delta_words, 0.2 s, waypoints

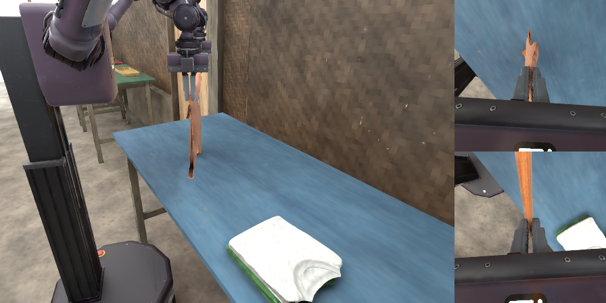R -107 213 818, 0 100 0, 100 0 3, 6. L -121 212 1259, 0 100 0, 100 0 3, 4. Base. Camera 568, 0 43 90, 100 -1 0

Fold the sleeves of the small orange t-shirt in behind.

R right 18 down 15 tipaway 0 open 2 L right 18 down 16 tipaway 0 close 4
